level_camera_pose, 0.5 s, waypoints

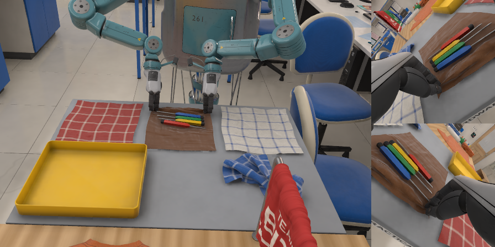R -82 670 1085, 0 100 -3, 0 -3 -100, 0, tips 14 43 124, 21 51 126, 4 50 125. L 109 669 1080, -1 100 -6, 1 6 100, 0, tips 14 -39 125, 19 -51 126, 4 -48 126. Base. Camera 685, 3 56 83, 100 -5 0
R480667521500600497500497400000t500500500i500500500m500500500 L527667520499600494501506600000t500500500i500500500m500500500 B500500500

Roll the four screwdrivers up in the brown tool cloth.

R480664520500600503499503400000t504521491i499484493m500493497 L527663518500600502501498600000t503477491i501515494m501507496
